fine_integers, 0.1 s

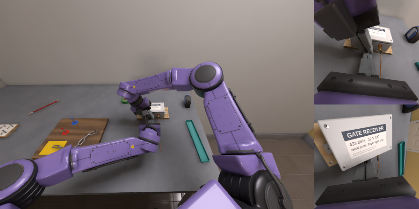R 516 -243 903, -26 -42 -87, -46 -74 49, 7. L 484 -226 899, 73 -44 -53, -52 -85 0, 1. Base. Head -31 42. Camera 122 -44 1393, 64 -39 -67, -52 -85 0
51560,-24259,90341,25412,-7198,-1926,741,48391,-22576,89850,24396,-6851,13603,80,0,0,0,-5458,7304

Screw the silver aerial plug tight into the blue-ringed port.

51475,-24340,90385,27180,-7687,-1321,472,48354,-22565,89864,24365,-6842,13626,96,6,0,2,-5440,7312
